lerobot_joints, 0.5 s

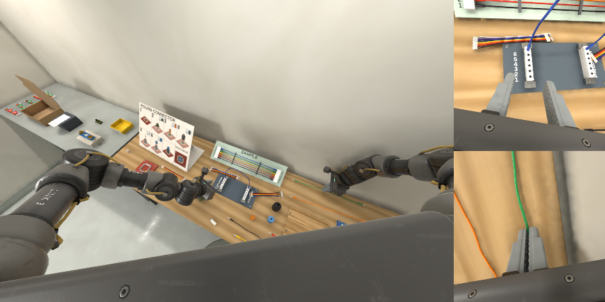R joints 59 66 -120 73 -25 8 46, 366 -587 40, 8 11 -99, 84 -55 0, 2. L joints 64 20 -124 103 -3 -44 88, 444 8 115, 42 -48 -77, -75 -66 0, 40. Torso joints 922. Base. Camera 124 -11 829, 59 -8 -80, -14 -99 0
{"right_j1.pos": 59.3, "right_j2.pos": 65.6, "right_j3.pos": -120.5, "right_j4.pos": 72.6, "right_j5.pos": -24.5, "right_j6.pos": 8.3, "right_j7.pos": 46.2, "right_grip.pos": 2, "left_j1.pos": 63.9, "left_j2.pos": 19.5, "left_j3.pos": -123.7, "left_j4.pos": 103.3, "left_j5.pos": -2.6, "left_j6.pos": -44.3, "left_j7.pos": 88.4, "left_grip.pos": 36, "t1.pos": 922.5, "forward.pos": 0.0, "left.pos": 0.0, "turn_left.pos": 0.0}

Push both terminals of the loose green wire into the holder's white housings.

{"right_j1.pos": 76.9, "right_j2.pos": 76.9, "right_j3.pos": -114.7, "right_j4.pos": 92.8, "right_j5.pos": -46.7, "right_j6.pos": 0.7, "right_j7.pos": 48.0, "right_grip.pos": 0, "left_j1.pos": 63.9, "left_j2.pos": 19.6, "left_j3.pos": -123.7, "left_j4.pos": 103.3, "left_j5.pos": -2.6, "left_j6.pos": -44.3, "left_j7.pos": 88.3, "left_grip.pos": 36, "t1.pos": 922.5, "forward.pos": -0.1, "left.pos": 0.0, "turn_left.pos": 0.0}
